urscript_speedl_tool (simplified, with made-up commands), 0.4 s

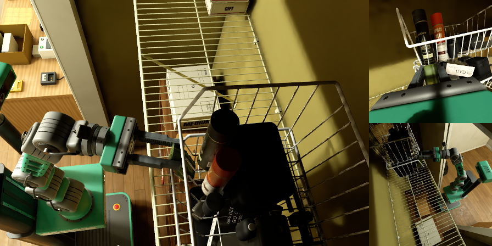R 33 580 228, 98 -8 -18, -18 0 -98, 36. Camera 2413, 8 89 46, 100 -8 0

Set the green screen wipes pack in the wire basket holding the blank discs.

speedl(in_tool([-0.080, 0.004, 0.041, -0.01, -0.26, 0.00]), a=5)
rq_move(184)
